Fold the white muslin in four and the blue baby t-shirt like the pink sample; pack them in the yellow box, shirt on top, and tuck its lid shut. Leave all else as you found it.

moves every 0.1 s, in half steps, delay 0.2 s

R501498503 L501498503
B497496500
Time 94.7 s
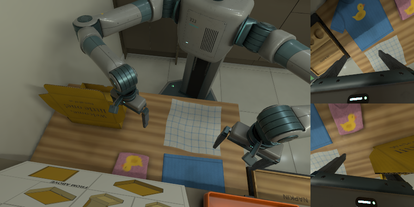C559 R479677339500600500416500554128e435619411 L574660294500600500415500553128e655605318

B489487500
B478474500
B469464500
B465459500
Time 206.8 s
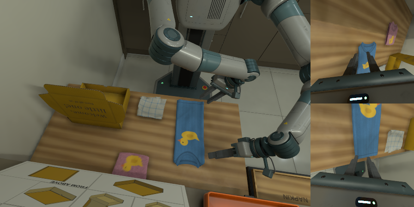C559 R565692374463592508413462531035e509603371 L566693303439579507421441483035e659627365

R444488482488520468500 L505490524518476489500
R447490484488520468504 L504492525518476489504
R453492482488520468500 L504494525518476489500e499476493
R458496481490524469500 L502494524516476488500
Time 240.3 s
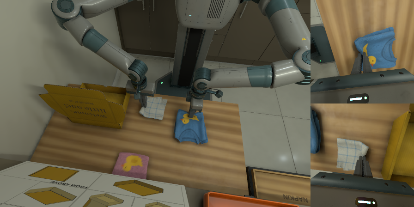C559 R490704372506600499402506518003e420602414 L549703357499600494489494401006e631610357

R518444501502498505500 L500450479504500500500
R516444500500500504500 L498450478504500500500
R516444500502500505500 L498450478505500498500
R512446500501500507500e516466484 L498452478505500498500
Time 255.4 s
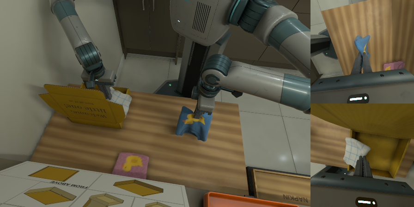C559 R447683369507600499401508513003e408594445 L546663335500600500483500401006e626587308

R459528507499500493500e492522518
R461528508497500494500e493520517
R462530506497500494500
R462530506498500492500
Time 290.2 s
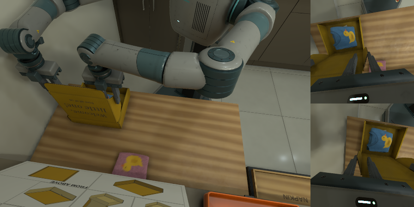C559 R402657357500600500599500486039e409600441 L460657348500600500599500487039e541582323

R509498500500514500497 L499498502500486500497
R509498500500514500500 L497498501499484502500
R507498499500512500497 L498498499499488502497
L500498500
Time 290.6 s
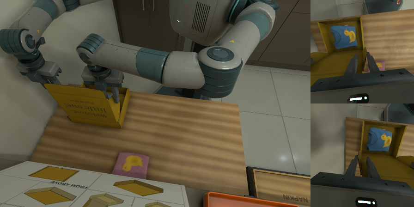C559 R403657356500600500598500480033e410600441 L459657349500600500600500493033e541582324

R504498500500502500497 L502498501500498500497
hold
R504498500500500500497 L502498501500500500497
hold
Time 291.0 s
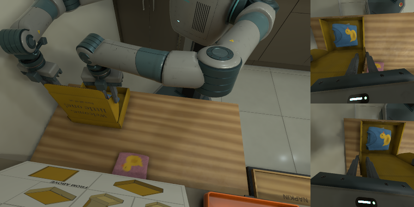C559 R403657356500600500597500476027e410601441 L459657349500600500600500497028e541581324

R504498500500500500497 L503498499500500500497
hold
R503498502500500500497 L504498500500500500497
hold
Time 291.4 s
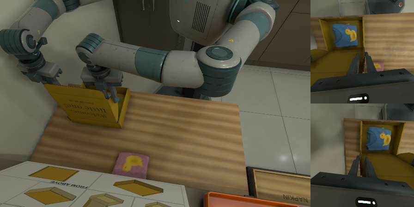C559 R403657356500600500597500476022e410601441 L459657349500600500600500497022e540581324

R503498502500500500497 L502498501500500500497
L502498501
R504498500500500500497 L502498501502500501497
hold
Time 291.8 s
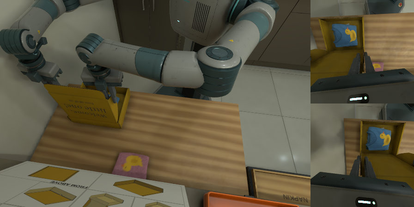C559 R403657356500600500597500477016e410601441 L459657349500600500600500497017e540581324

R503498499500500500497 L503498499499500502497
hold
R503498499500500500497 L502498501499500502497
hold
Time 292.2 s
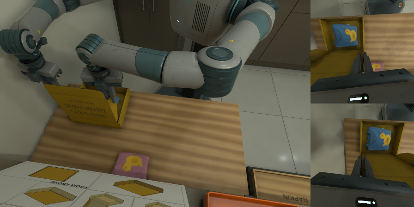C559 R403657356500600501597500477011e410601441 L459657349500600500600500497011e541581324

R504498500500500500497 L502498501500500500497
hold
hold
R503498506495500502500 L503500506497500501500
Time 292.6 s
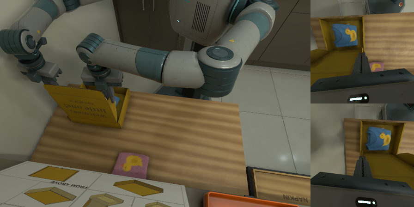C559 R403657356500600501597500477002e410601440 L459657349500600500600500497002e540581324

R505500512490500501500 L505502512492500502500
R505502519485500503507 L505504519486500504500
R506506526477500503500 L506506526482500504500e484480516
R507508532475500504500 L506508531477500503500
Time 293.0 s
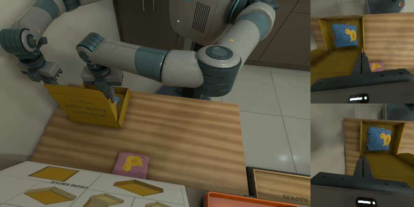C559 R403657357500600498597500477002e408601445 L459658350500600497600500497002e540580325

R508512534471500502500 L506512533473500503500
R507514536470500504500 L507514536472500505500
R509516537469500503500 L506516538469500506500
R508520539469500503500 L508520539469500506500
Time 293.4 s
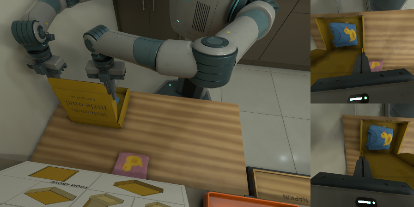C559 R404659362498599483597498477003e403606460 L460659354498599483600502497002e536575329

R509522537468500505500 L508522539468500505500
R509524537469500503500 L506524538468500505500
R507524536469500503500 L507524536469500506500
R508526534469500503500 L506526533469500506500
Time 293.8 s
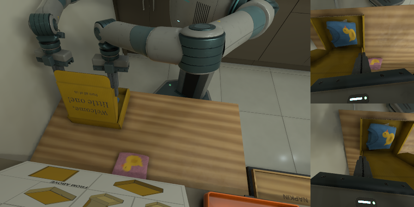C559 R404662368495593464597497477003e400611478 L461662360495594465600504496002e528572337

R508528534470500504500 L506528533469500506500
R507530532469500503500 L507530532469500506500
R508530530470500504500 L506530531469500506500
R507532529469500503500 L507532529469500506500e444540563
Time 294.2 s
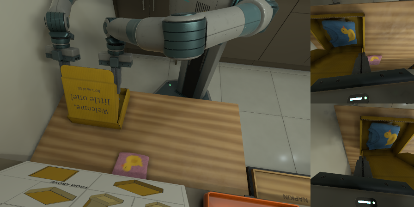C559 R405667374493585447597495478003e401617495 L461667366493585448600506496002e518573347

R506534526469500503500 L507532529468500505500e446558559
R507534525470500504500 L506534526469500506500
R506534522470500504500 L505532524470500504500
R505530519473500503500 L505530519472500505500e462558552
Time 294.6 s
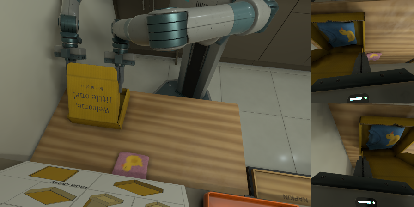C559 R406672378491573432598493479003e404621510 L462672370491574433600507494002e509580358

R506528517476500502500 L505528516475500504500e470572536
R506526515480500503500 L504526514479500504500e477570528
R505522512483500502500 L504522509482500504500e483566522
R505516507487500502500 L503516506487500502500
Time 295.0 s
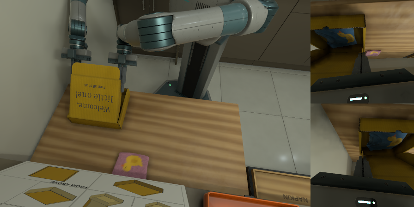C559 R406678381490561422598492481003e407624518 L462678374490562422599508493002e504590365

R504508505 L503508504
hold
hold
hold
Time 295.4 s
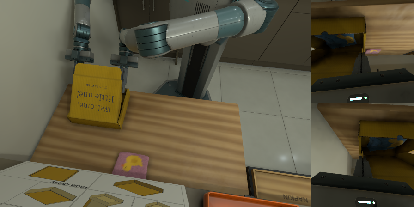C559 R406680382489555417598491481003e409626521 L463680375489556418599509493002e502595367

R504500500503500499500 L503498502503502499509
L503498502505504496520
L505498503506506494500
L506498506506506494500
L507492513507514495500
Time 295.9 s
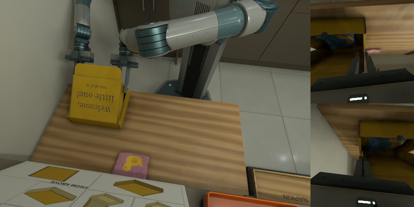C559 R406680382489556418598491481003e409626521 L463680375489557419599507492022e503595366

L508486523508522498500
L509476533509528500500
L510472543511532501504
L511470545511532501500
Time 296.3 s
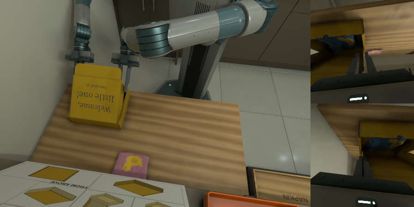C559 R406680382489556418598491481003e409626521 L463679377484561422598505483022e504591364

L511472541509532500500
L520478530511530497500
R504500500 L530484519510530494500
L542486510509530492500
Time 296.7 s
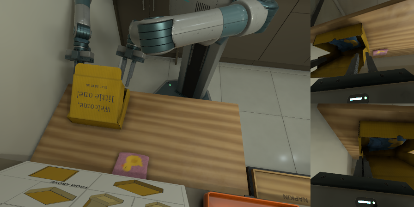C559 R406680382489556418598491481003e409626521 L465675383471564429594507468026e505587362

L553490504509530492504
L552490502509530489500e534468455
L544490499509528489506e536466456
L528486495512528486500
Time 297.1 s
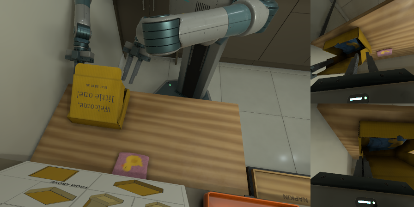C559 R406680382489556418598491481003e409626521 L470673386462569439588506452030e510583356

L514482492517526486507
R503502502500500500500 L503474483520526484500
R503504502498500499500 L498468476520526484507
R503508504496500500500e502500505 L494462467520528484500
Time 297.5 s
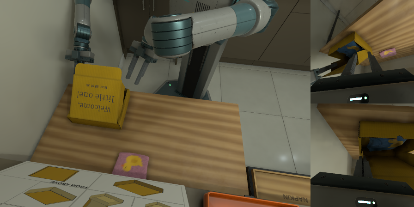C559 R407680382489556418598491481003e409626521 L475671385458577451578504438043e520575345

R504510505493500501500 L491460463520528484506
R503510504493500501500 L490458457522528485500
R503510504493500501500 L487460454522526485507e598468436
R503510504493500501500 L486462451522526485500
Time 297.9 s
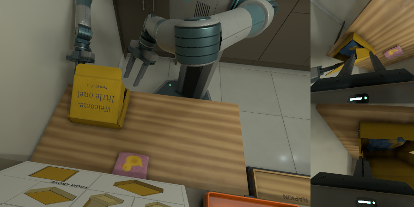C559 R407681383489553416598491481003e409627522 L474666381459584465570504428056e531570335

R504510505493500501500 L485466450520526484507
R504508505e508518507 L484472454520528484500
R503506504496500500500e509520505 L483480456521528487508
R503504502e505514503 L480488459523530492500
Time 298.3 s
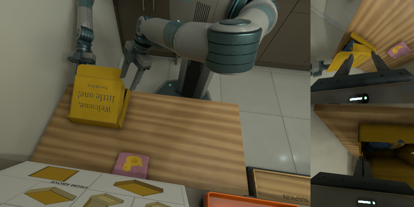C559 R407683383488549413598491482003e411630524 L471659372464592483557507418070e549565323

Re503508499 L475496463523530497508
L468502463522530501500
L458506465521530503509
L448510466523530504500
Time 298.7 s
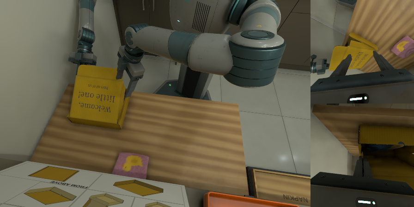C559 R407684384488547413598491482003e412632525 L468658365468595501544516411086e557571317

L442514468523532504508
L437516469523532504500
L436520471522530506508
L434522474522530506500
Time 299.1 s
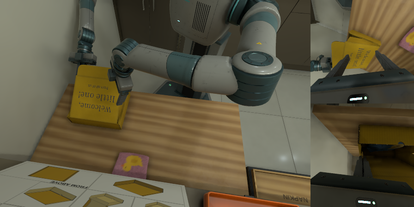C559 R407684384488547413598491482003e412632525 L459660360469593519528528408103e557583314

L433522476522530506509
L437524478521530503500
L441524483521530503500
L443530486520524505500
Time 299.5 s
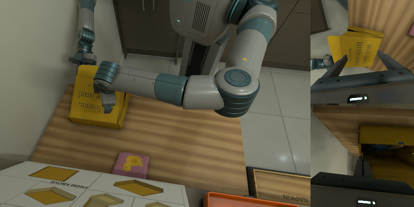C559 R407684384488547413598491482003e412632525 L447663355472589536511540409120e549596317

L447534488518518505500
L448542491517514507500
L449548492515512506500
L457552494515510506500
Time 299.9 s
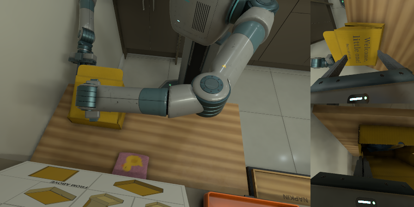C559 R407684384488547413598491482003e412632525 L438668353476583550498551414120e538607324

L467550497515510506500
L481548501
L491546504
L496544507
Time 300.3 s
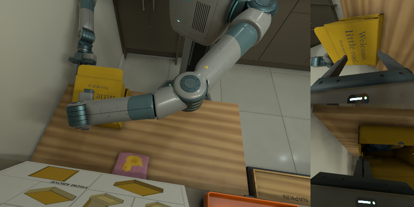C559 R407684384488547413598491482003e412632525 L430677352478578559491558419120e527616334

L501542510
L501534510
L503528511
hold
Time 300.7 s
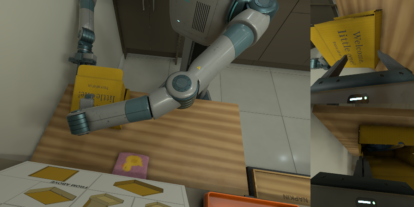C559 R407684384488547413598491482003e412632525 L429684353477577560490559420120e526620336

L504508505
L503500502
hold
hold
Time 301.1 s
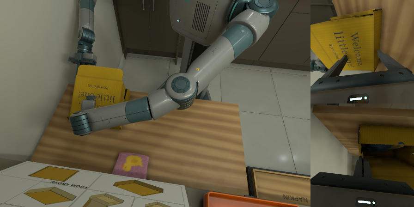C559 R407684384488547413598491482003e412632525 L429687354477577560490559420120e526621337

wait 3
L504496500
hold
hold
R502498501503498502510
R502498501504496505519e497500496
R499496502505496507500
R500494504505496507500
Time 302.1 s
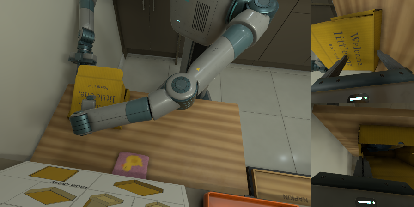C559 R407684384489548413598491482022e412631525 L429687353477577560490559420120e526621336

R500492512505496507500
R503488523506496506500
R505482535509496505500 L503498502
R507476548509496505503 L505500503
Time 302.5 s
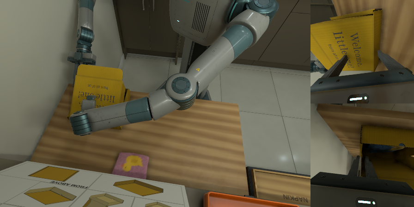C559 R406684384489549414599495484022e412631525 L429687353477577560490559420120e526621336

R508476555509496505500 L504502505499500502500
R511474559509496505500 L504502505
R510474560515494506500 L504502505497500501500
R511472561523490508500 L504504505497500501500
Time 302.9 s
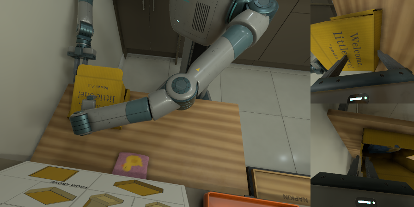C559 R407681392489553416599499486025e412622532 L429688354477577560490559420120e527622336

R513474562528488511500 L506504506497500501500
R515472563530486512496 L506504506497500501500
R516474562533484511500 L506504506497500501500
R515474559533484511500 L504504505
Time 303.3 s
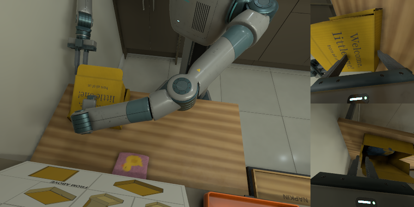C559 R408677401490561421599504490025e413615536 L429688354477578559489558419120e527622335

R515476547533484511500 L504504505497500501500
R513478537531484510497 L504504505
R513484526531478510500 L503504504497500501500
R514486517532472509500
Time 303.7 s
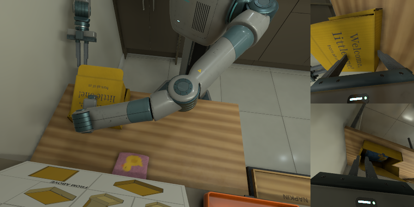C559 R410673411491575434599513502018e414608539 L430689355477578558489557419120e528622335

R516488509534468510500
R519490506535466508496 L503500502
R523490504535466508500e469512429
R526490503535466508497 L503500502
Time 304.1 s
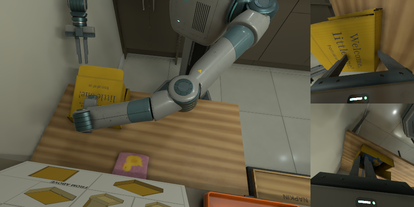C559 R411671414495584446597516517018e412609535 L430689355476578558489557418121e528622335

R530490501535466508500
R531492502535466508500
R532492500533466507500
R532492500533466507500
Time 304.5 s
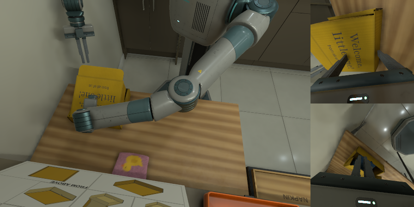C559 R416669414501593464590514541011e406612521 L430689355476578558489557418120e528622334

R534492501535466508500
R533494498535466508496
R533494498535464508500
R531494497533464507500
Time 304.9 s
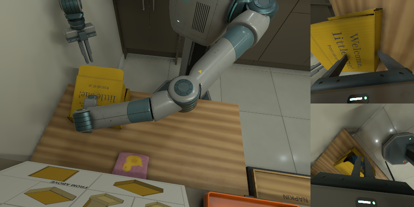C559 R421669414502598483580508559011e402613506 L430689355476578558489557418121e528622334

R531492497531464502500
R531492494530466496500
R533494491530466492500e495488415
R534494489529466489495e498478414
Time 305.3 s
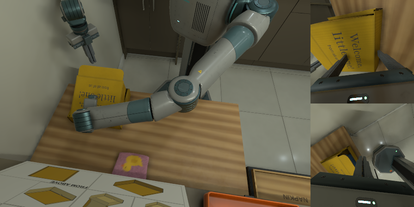C559 R425668414501600501566498575003e400613491 L430689355476578558489557418121e528622334

R536494486528464486500e500468415
R537494484528464486500e504464408
R535494483528464486500e506462407
R535496483527466488500e511464407 Le494500506
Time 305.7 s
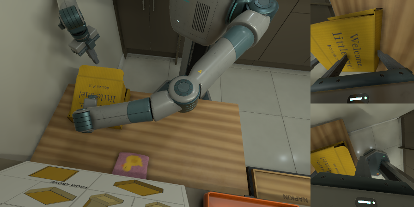C559 R431667412506598519549481585000e400609478 L430689355476578557489557418120e528622335

R529494484527466488500e513462411
R528494486527466488500e517462409
R525496489527466488500e520464412 Le493502508
R519496490527468488500e523468419 Le493504508
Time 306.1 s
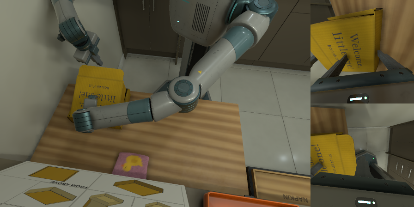C559 R436667409508593535530464588000e402602463 L430689355477578557489557418120e528622334

R513496493518476492500e518476439
hold
hold
hold
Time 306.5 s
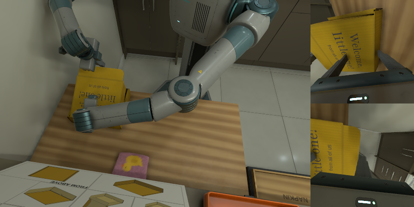C559 R438667407506587549512450586000e405598453 L430689355476578557489557418121e528622334

R502498501500500500500
hold
R501502498
R503512495e503502490
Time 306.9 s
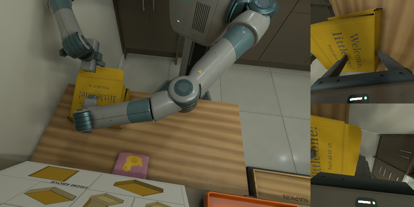C559 R438667407506587550511450586000e405598453 L430689355477578557489557418120e528622334

R503520495500502500500e503500490
R503522499e504494489
R503524504e501490498
R503524504497500501500e501490498
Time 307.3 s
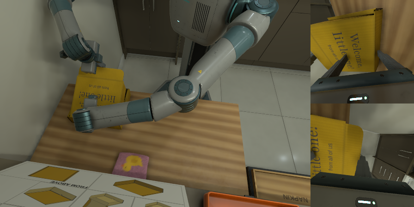C559 R438669407506586550511450586000e405598452 L430690355476579557489557418120e528622334

R503526504493500501500e498490508
R503528499487500502500e497494510
R502530497483500502500e495496518
R501532494480500503500
